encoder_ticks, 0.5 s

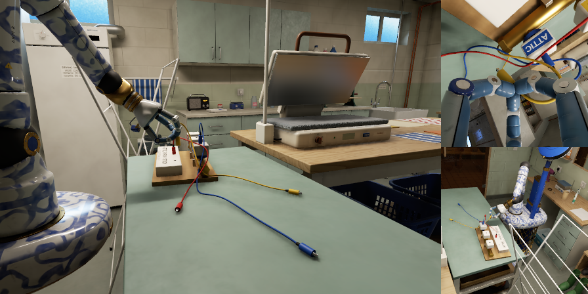R joints -73 1 -24 137 -75 43 95, 430 184 152, 74 -14 -65, 66 31 68, 1, tips 0 -8 130, 9 3 133, -8 3 133. Torso joints 494. Base. Camera 302 -601 298, 32 92 -23, 94 -33 -1
1212,2056,1780,3604,1191,2532,3125,1,0,-8,130,9,3,133,-8,3,133,494,0,0,2048

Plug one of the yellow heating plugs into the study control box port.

1178,2180,1826,3548,1124,2538,3534,0,0,-4,128,-2,-1,124,3,-2,124,494,0,0,2048
